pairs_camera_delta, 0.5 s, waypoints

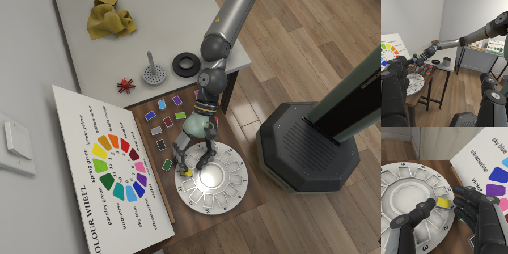R 3 102 696, -23 94 24, -92 -13 -37, 31, tips 0 -25 145, 23 23 147, 0 23 147, -23 24 147. L 385 146 394, -54 -75 38, 83 -54 11, 126, tips 0 76 145, 23 -74 147, 0 -74 147, -23 -74 147. Camera 748, 0 -37 -93

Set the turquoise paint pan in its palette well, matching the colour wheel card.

R: position x=+33 y=-81 z=+30 rotation rx=+0.3 ry=+12.1 rz=+31.1 grip=+2 thumb thumb_x=+0 thumb_y=-1 thumb_z=+0 index index_x=+0 index_y=+1 index_z=+0 middle middle_x=+0 middle_y=+1 middle_z=+0 ring ring_x=+0 ring_y=+1 ring_z=-1 | L: position x=+0 y=+0 z=+0 rotation rx=+0.0 ry=-0.1 rz=+0.0
